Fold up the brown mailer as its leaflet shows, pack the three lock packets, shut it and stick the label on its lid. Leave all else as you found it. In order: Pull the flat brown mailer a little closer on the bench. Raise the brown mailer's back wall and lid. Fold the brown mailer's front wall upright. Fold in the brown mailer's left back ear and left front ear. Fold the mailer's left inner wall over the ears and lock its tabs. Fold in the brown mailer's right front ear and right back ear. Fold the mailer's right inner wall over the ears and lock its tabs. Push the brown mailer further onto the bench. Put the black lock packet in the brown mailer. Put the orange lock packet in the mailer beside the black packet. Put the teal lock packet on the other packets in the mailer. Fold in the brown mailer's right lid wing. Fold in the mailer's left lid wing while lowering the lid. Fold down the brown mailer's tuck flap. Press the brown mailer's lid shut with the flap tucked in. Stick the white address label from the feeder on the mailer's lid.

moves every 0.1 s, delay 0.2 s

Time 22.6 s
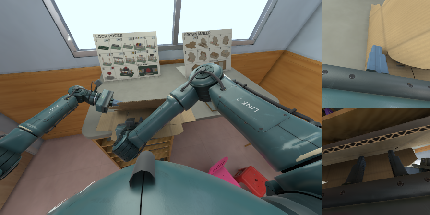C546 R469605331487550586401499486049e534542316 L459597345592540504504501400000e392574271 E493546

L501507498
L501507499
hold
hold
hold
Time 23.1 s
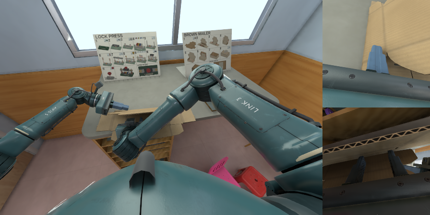C546 R469605331487550586401499486049e534542316 L459598344591541506506501400000e390574269 E493546

hold
hold
R518500492497501498492e508491503
R535491485497502496486e511477504 Le501501501
R546489486500501494500e510467502
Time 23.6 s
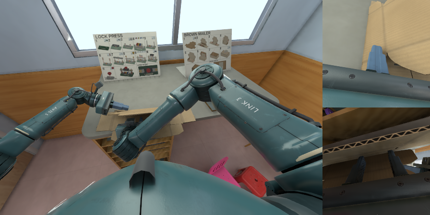C546 R469605330488551585401499486048e534542316 L460598344591541505506501400000e390574269 E493546

R553494487502499491497e513471502
R557497491502498491500
R558499497500498493500
R560500504493499499500
R562500508485499505500
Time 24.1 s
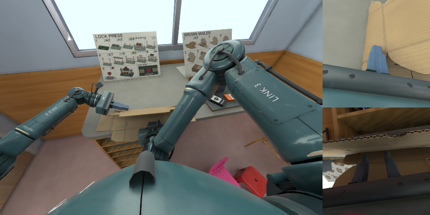C546 R496601324492550586402512485032e542529318 L460598343591541505505501400000e390574269 E493546

R558501509480499510500e596463482
R550502508478499513500e599467466
R542502506477499514500e597479452
R533502503476497515500e591499443 L501507498
R526502501476496515500e577516442 L501508497
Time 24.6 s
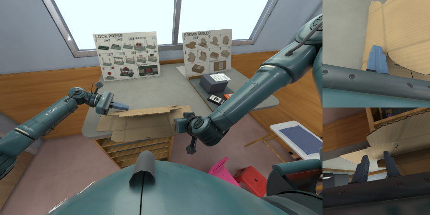C546 R526602329482572567402492481032e585513311 L460598343591541505505501400000e390574268 E493546

R515501498479495516500e555523452 L501509496
R504500493483494517500e535521465 L500510495
R498499489486493516500e522517475 L500511495
R495499483488492518500e520522475 L500512495
R494499476490491521500e522533469 L501512495
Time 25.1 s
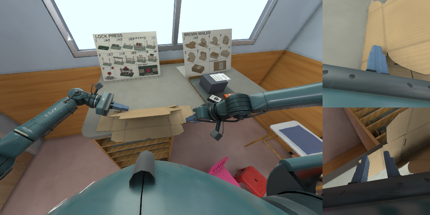C546 R535601328454582534411457482032e621519285 L460599343591541506506501400000e389574268 E493546

R494498472492493523500e522537464 L501513494
R494499468495499522500e519535461
R494502470498504519500e512525463
R495504479500506513500e506515475
R496504488500505507500e503507488 L500512497
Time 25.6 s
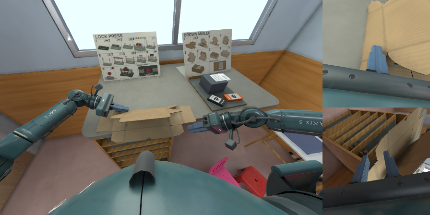C546 R533601314423561519436425484032e632535268 L460599342591540506506501400000e389575267 E493546

R496503492499504504500e500503494
R496504493499504504500
R497504493499505504500
R497504493499504504500
R497503493500504504500 L500511497
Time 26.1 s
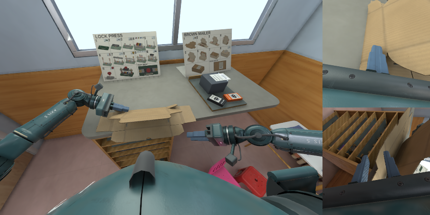C546 R531603308418551526445417490032e634540260 L460599342591540506506501400000e389575267 E493546

R498504494500505504500
R499506494499505503500e500504496
R499506494499505503500e500503499
R495505491499506507500e500507498 L500510498e501502499
R487508483498514514500e497518508 L500509499e502499501
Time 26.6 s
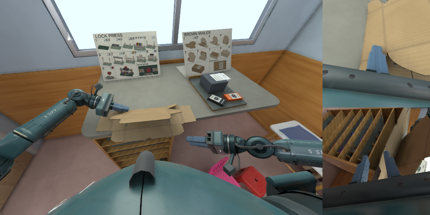C546 R530604304418546533450414496032e634541259 L460599342591540506506501400000e389574267 E493546

R480513476495522521500 L499507501
R471513480493526525500 L499505503
R462509490490526526500 L499504504
R454499510489520523500e465560544
R454493524492511516500e463542543
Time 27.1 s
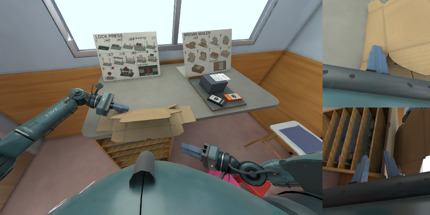C546 R522609298419528551474404511032e632550265 L460599343591541505505501400000e390574268 E493546

R472495518496504508500e476520526
R491499505498501503500
hold
hold
hold
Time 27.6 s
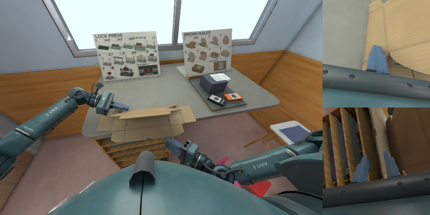C546 R506607304423517561497403524032e618569281 L460599343591541505505500400000e390574268 E493546

hold
hold
R499500502
R492500507
R484500513500500500497
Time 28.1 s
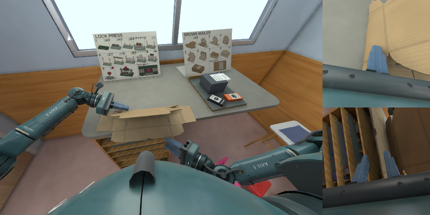C546 R507607304423517561497403524032e618569281 L460599343591541505505501400000e390574268 E493546

R480501515
R481500515500500500491
R482496515
R484494515
R491495509
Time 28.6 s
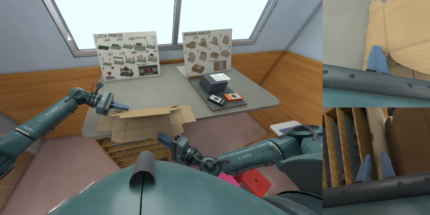C546 R498606311423517561497403524020e612573287 L460599343591541505505501400000e390574268 E493546

R497498503
hold
R500500501500500500480
R500500500
hold
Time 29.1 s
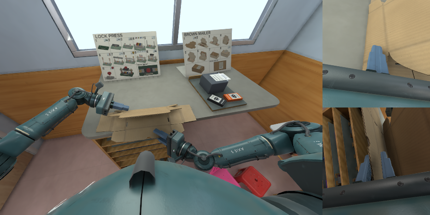C546 R494605314423517561497403524021e608573291 L460599343591541505505501400000e390574268 E493546

hold
hold
hold
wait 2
L502498507499505497500
L504492515499509492500
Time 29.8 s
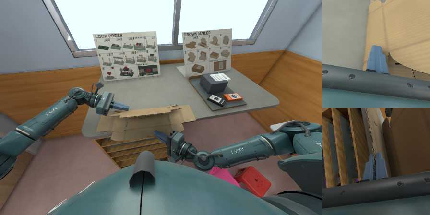C546 R494605314423517561498403523003e608573291 L460599343591541505505501400000e390574268 E493546

L503492522500507488500
L499497525500502486500
L497505527500497490500
R500500501498500499500 L494510524500494495510
R500498502490500498500 L480508513500494501507
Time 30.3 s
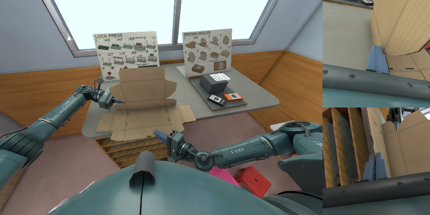C546 R494604314423517561498403523003e608573290 L460596353597524497497500400000e401575279 E493546

R500496503481500497500 L463502502500495506507
R499495503477501497500e498469521 L456499497500495508500
R499496503477501497500e495459527 L459499496500496507508
R500496504477500497500e493455524 L466499497499497507500
R500497504476500497500e493456519 L472498498499497507508
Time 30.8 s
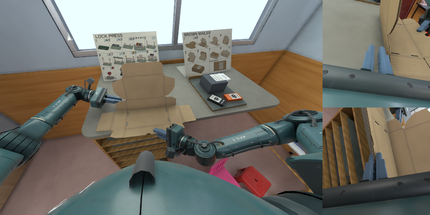C546 R494602315424534555494412547003e608566295 L445598357595529507507500400014e400573280 E493546

R500497504476500497500 L480497498499498506500
R500498505476500497500 L486497498500499506510
R500499505476500497500 L490497497500499506500
R500499505476501497500 L491497496499499505513
R499500505476501497500 L492496494499499505500
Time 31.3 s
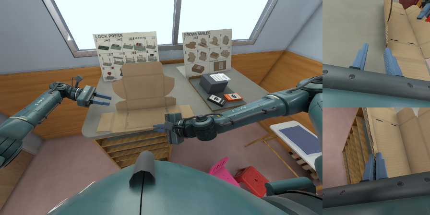C546 R494600317426558535489439578003e605543305 L433597355591540510510501401036e393568277 E493546

R499501505477501497500 L493496493499499505516
R499502504480501497500 L495496493499499504500
R500503504484501498500 L496497494500499503500
R500503504486501498500 L497497494500500503500
R501504503489501498500e469474501 L498498495
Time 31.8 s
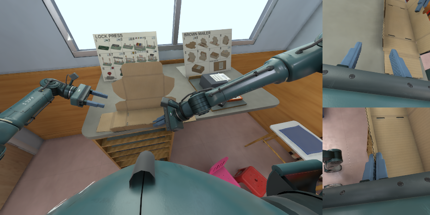C546 R493598320429570510486472595003e594516308 L429594352587548511513500401061e388566272 E493546

Re490495501
hold
Re502505502
hold
Re502505502
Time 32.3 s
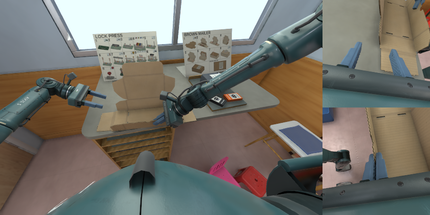C546 R493597321430572503487483598003e582503308 L428594350586550511513500401061e386565270 E493546

hold
Re502505502
hold
Re502506502
hold
